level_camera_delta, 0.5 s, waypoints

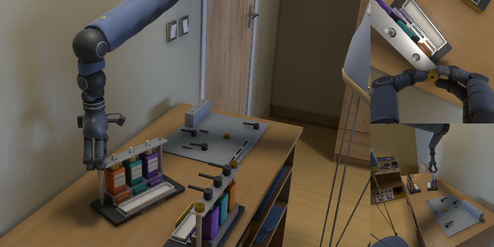R -248 675 1131, 0 100 0, -3 0 -100, 14, tips 0 -21 159, 15 15 160, -15 16 160. Base. Camera 841, 0 43 90, 100 -1 0

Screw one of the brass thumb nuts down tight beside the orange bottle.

R501501499500545500486t500506497i500496498m500495498 B500500500
